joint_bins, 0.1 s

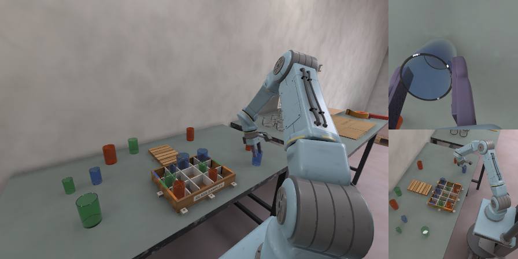R joints 52 51 21 91 -55 71 -43, 436 -368 63, -34 -6 -94, -17 99 0, 45. Torso joints 520. Base. Camera -4 315 476, 76 -54 -35, -58 -82 1

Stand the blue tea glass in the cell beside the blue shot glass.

128 125 128 128 129 132 126 125 128 128 128 128
